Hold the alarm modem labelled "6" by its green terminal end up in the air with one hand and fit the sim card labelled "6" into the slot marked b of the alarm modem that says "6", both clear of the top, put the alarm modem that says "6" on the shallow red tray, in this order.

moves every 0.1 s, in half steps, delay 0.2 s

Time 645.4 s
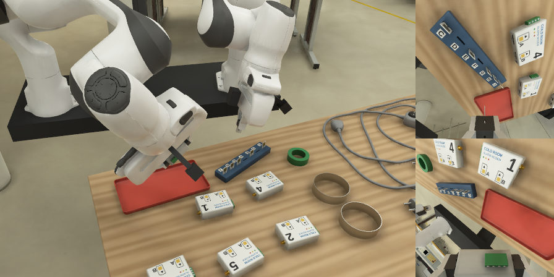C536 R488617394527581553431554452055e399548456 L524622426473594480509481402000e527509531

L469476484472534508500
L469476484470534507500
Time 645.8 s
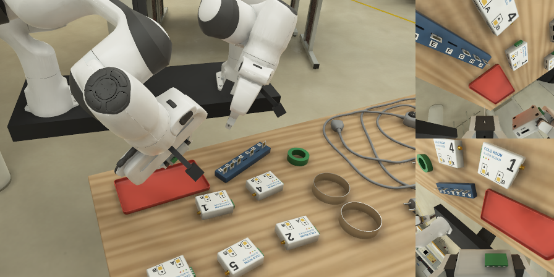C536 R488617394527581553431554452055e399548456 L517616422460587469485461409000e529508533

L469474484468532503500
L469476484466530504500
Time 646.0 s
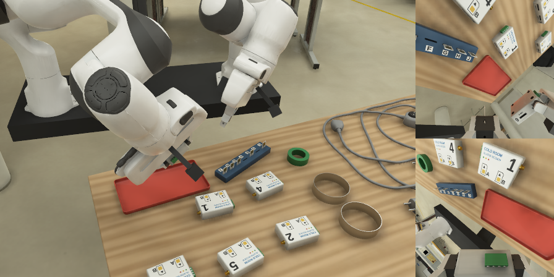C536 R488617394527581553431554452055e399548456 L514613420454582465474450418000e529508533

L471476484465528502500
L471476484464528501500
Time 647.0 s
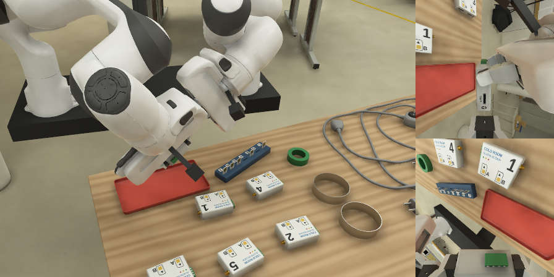C536 R488617394527581553431554452055e399548456 L493608408434555449449417477000e524511527

hold
hold
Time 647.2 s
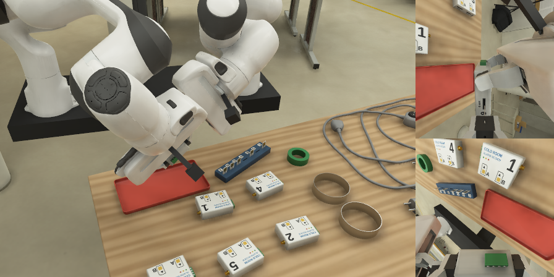C536 R488617394527581553431554452055e399548456 L492609407434555449449417477000e523512526

L496504497
L493508495
L493508495
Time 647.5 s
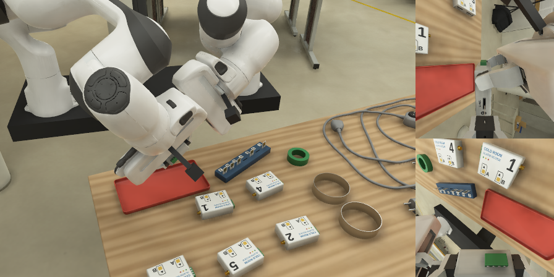C536 R488617394527581553431554452055e399548456 L492609408434555449449417477000e523512526

L493504495
L493504495
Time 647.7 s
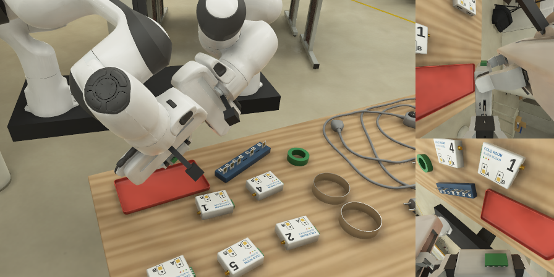C536 R488617394527581553431554452055e399548456 L491610407434555449449417477000e522513525

L493508495
L494508497
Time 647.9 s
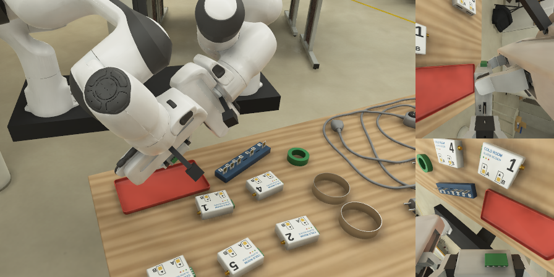C536 R488617394527581553431554452055e399548456 L490610406434555449449417477000e521513524

L493506495
L494504497
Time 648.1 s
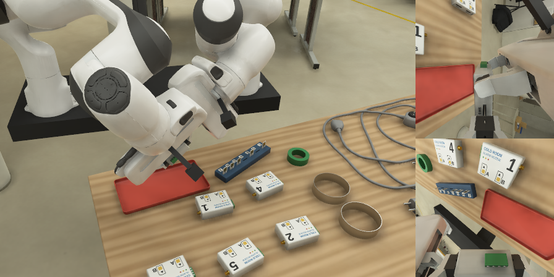C536 R488617394527581553431554452055e399548456 L489611406434555449449417477000e521514523

L495504496
hold
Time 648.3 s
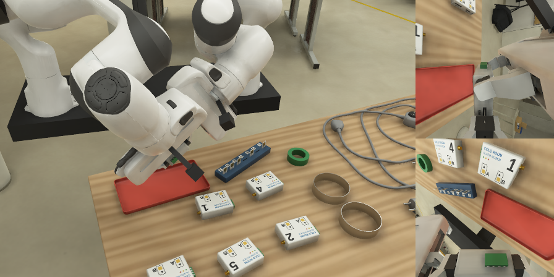C536 R488617394527581553431554452055e399548456 L488611405434555449449417477000e520514523

hold
hold
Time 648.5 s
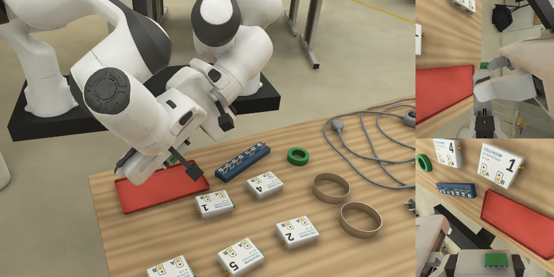C536 R488617394527581552431554452055e399548456 L488612405434555449449417477000e520515522

L500502500500500500512
hold
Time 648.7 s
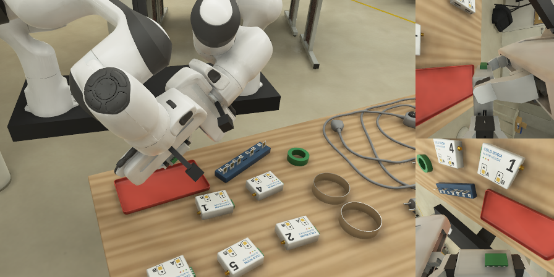C536 R488617394527581552431554452055e399548456 L488612405434555449449417477000e520515522

hold
hold
L500498500
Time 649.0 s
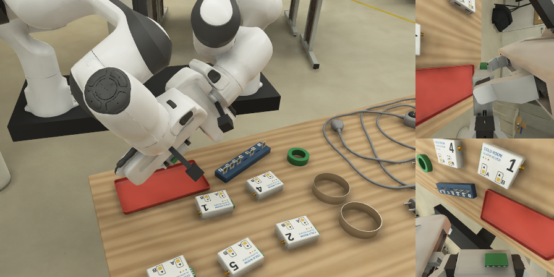C536 R488617394527581553431554452055e399548456 L488612405434555449449417477001e520515522

L510492506
L519488515499500498500
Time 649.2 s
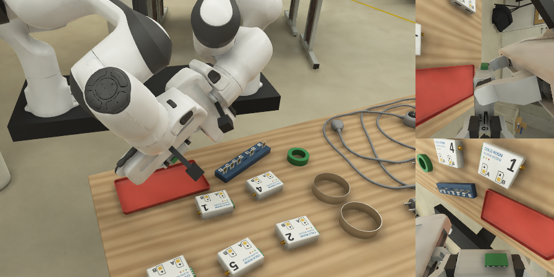C536 R488617394527581553431554452055e399548456 L488612405434555449449417477012e520515522

L523500513
R500500500 L514516509
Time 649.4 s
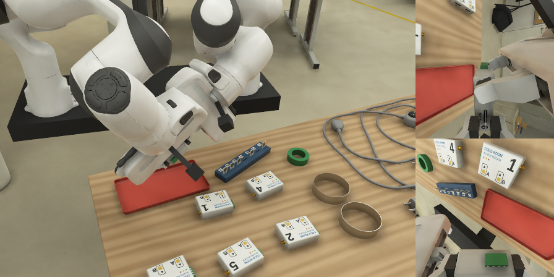C536 R488617394527581553431554452055e399548456 L489611405434555449449417477012e520514523

L503520501
L493512495
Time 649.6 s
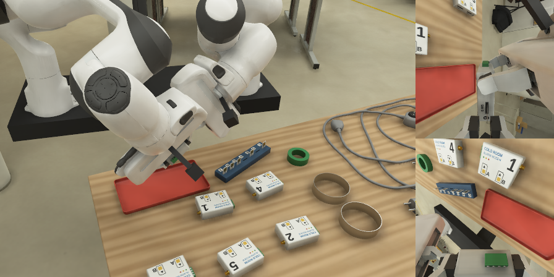C536 R488617394527581553431554452055e399548456 L491611407434555449449417477012e522513524

L488510490
L488510490
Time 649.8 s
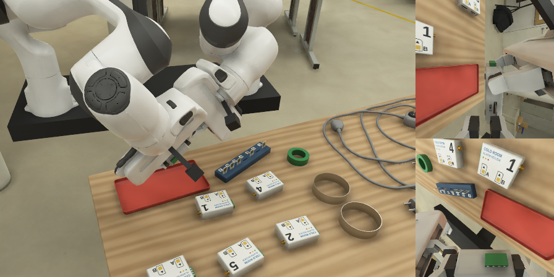C536 R488617394527581553431554452055e399548456 L492613407434555449449417477012e521514523

L487510493
L487510493
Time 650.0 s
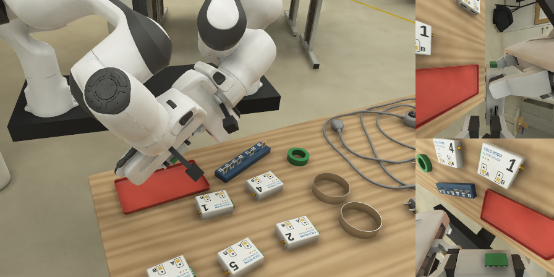C536 R488617394527581552431554452055e399548456 L491614406434555449449417477012e520515522

L490506494
L496502497
